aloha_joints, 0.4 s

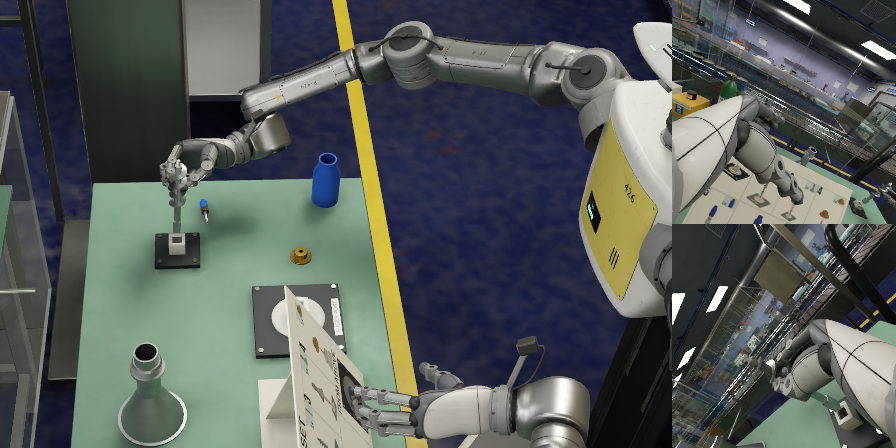R joints 53 55 -72 45 -141 -37 -45, 817 -361 190, 44 90 -2, 90 -44 0, 9, tips 16 34 134, 25 58 135, 6 60 135, -10 43 69. L joints 7 47 23 130 -119 63 -108, 535 276 395, 46 -77 -44, -88 -46 -12, 104, tips 9 10 133, 25 -112 135, 6 -113 135, -11 -113 131. Torso joints 789. Base. Camera 818 1113 1595, -15 -68 -72, -99 14 7
[0.115, 0.823, 0.397, 2.277, -2.069, 1.100, -1.884, 1.00, 0.009, 0.010, 0.133, 0.025, -0.112, 0.135, 0.006, -0.113, 0.135, -0.011, -0.113, 0.131, 0.917, 0.959, -1.259, 0.782, -2.454, -0.645, -0.780, 0.09, 0.016, 0.034, 0.134, 0.025, 0.058, 0.135, 0.006, 0.060, 0.135, -0.010, 0.043, 0.069, 0.789, 0.000, 0.000, 0.000]

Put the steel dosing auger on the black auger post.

[0.114, 0.823, 0.398, 2.277, -2.069, 1.100, -1.884, 1.00, 0.009, 0.010, 0.133, 0.025, -0.112, 0.135, 0.006, -0.113, 0.135, -0.011, -0.113, 0.131, 0.830, 1.204, -1.195, 1.156, -2.325, -0.554, -0.908, 0.00, 0.017, 0.046, 0.130, 0.024, 0.051, 0.133, 0.006, 0.053, 0.133, -0.010, 0.043, 0.065, 0.789, 0.000, 0.000, 0.000]
